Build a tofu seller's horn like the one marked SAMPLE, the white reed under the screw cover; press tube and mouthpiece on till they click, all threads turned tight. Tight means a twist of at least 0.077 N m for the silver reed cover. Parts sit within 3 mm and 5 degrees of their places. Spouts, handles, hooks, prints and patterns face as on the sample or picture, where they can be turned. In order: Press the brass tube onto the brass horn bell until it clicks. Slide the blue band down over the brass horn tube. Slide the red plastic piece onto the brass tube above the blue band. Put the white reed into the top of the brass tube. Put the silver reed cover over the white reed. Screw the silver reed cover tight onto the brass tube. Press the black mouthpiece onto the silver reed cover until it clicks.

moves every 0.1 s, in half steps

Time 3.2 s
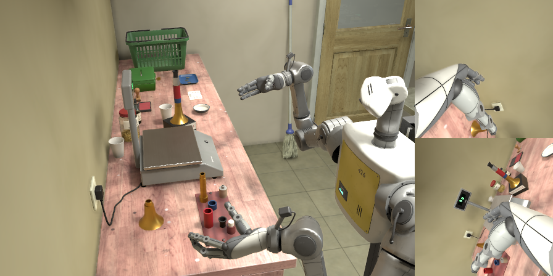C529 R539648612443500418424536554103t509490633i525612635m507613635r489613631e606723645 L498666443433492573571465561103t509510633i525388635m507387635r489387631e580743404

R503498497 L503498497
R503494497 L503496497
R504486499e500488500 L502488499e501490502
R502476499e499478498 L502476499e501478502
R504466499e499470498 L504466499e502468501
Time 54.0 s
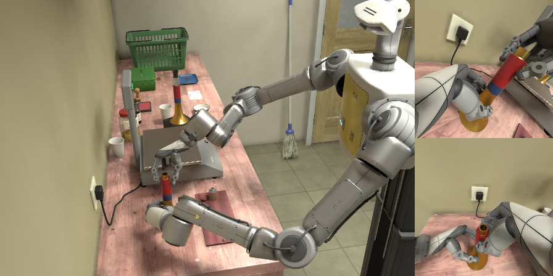C529 R459692525490590458403501524031t515526634i526573636m507574635r489547560e535662616 L457719523522545587597500475034t514479634i525430636m506426635r489428631e553689442

R526464549500498500500t499491500i500510500m500510500r500499505 L502488502t499507500i500486500m500490501r500488500
R550462560502492500500i500508500m500508500r500499506 L504484502t499504500m500493500
R570470551506486500500r500499506e525482571 L504484502t500499500m500496500
R579494517508478500500e518488547 L504486502
R579514479510470500500r500498504 L502488500t500497500
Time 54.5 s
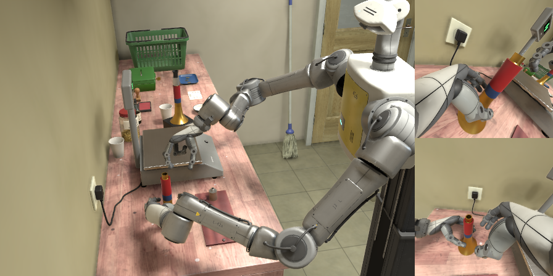C529 R473686536493591460401499514050t513518634i526584636m507584635r489544569e540659631 L457716523522545587597500475051t513484634i525417636m506416635r489416631e553688441

R578528451512466500500r500499502 L502488498
R581536439514464501500 L500488498
R583538437512464501500 L502490500
R585536437512466501500e491510470 L502490500498498500500
R585536437512466500500e487508465 L504492500
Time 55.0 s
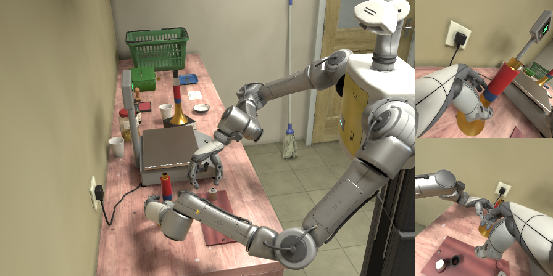C529 R495695521503596471402498482050t513517634i526584636m507584635r489543571e540663626 L457714523521545587597500476049t513482634i525417636m506416635r489416631e553688441

R579538441510466500500 L504494500
R566542449508472498500
R552542458506480500500
R531542473504488500500
R514534489
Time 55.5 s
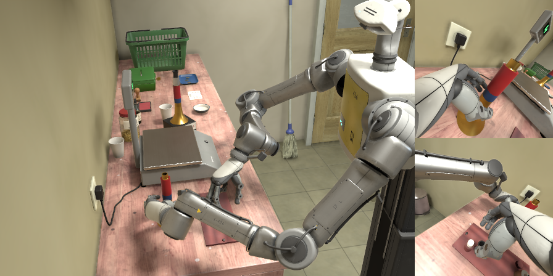C529 R510707509509598480408500460050t513517634i526584636m507584635r489543571e539668618 L457713523521545586597500476049t513482634i525417636m506416635r489416631e553688440

R506518496
R502506500
hold
hold
R506524494t500501500i500499500e506512494 Lt500499500i500502499r500501500
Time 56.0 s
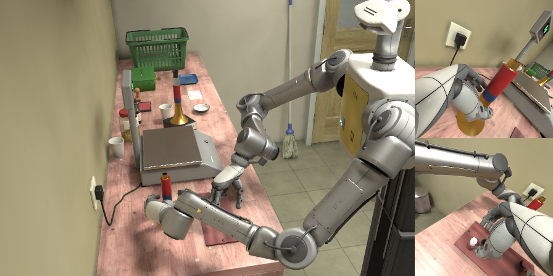C529 R511710508509597480408500460050t513517634i526584636m507584635r489543571e540670617 L457713523521546586597500476049t513482634i525417636m506416635r489416631e553688440

R510550490t501504500i500495500m500496500e514526491 Lt501496500i500506499m500504500r500504500
R508552490t501505500m500495500e516530489 Lt501495500i500506500m500505500r500505500
R506540492t501505500i500494500e512524491 Lm500505500r500505500
R506524496t501504500i500495500m500495500e508512494 Lt501496500i500504500m500505500r500505500
Rt501504500m500496500e504504498 Lt501496500i500505500m500505500r500505500
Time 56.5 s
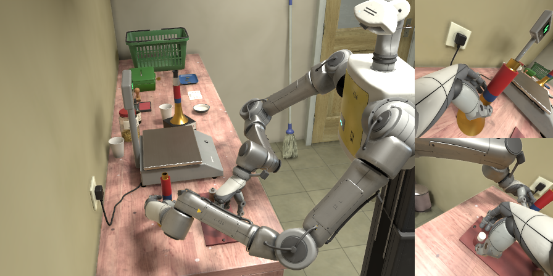C529 R512721506509597480408500460038t514523634i526577636m507579635r489543571e543676615 L457713523521546586597500476038t514477634i525423636m506422635r489422631e553688440

R502500500t500499500i500499500m499500500 Li500505500m500505500r500505500
Rt500507499i499495499m500497499r500500499 Lt500501500i500505500m500505500r500505500
Rt500501500i500499500m500499500r500500501 Li500505500m500505500r500505500
Rt500503500i500498500r500500501 Li500505500m500505500r500505500
Rt500499501i500502501r500500501 Li500505500m500505500r500505500
